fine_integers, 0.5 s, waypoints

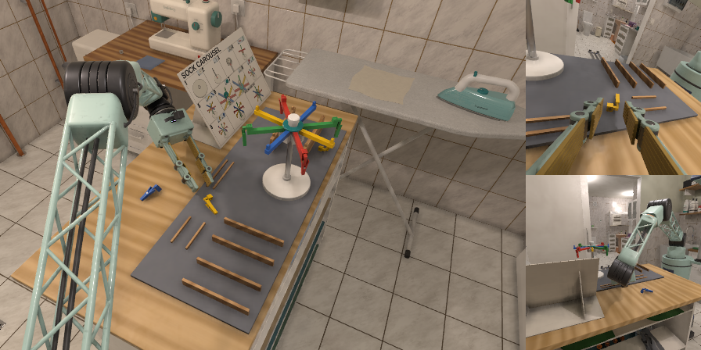R 781 107 898, -58 -68 -45, -80 57 17, 43. Base. Camera 70 -247 1726, 68 15 -72, 24 -97 3
78145,10659,89833,10391,-17775,4228,4305,0,0,0

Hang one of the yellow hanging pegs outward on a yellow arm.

76163,8323,88145,10601,-17735,4193,4304,9,-9,1
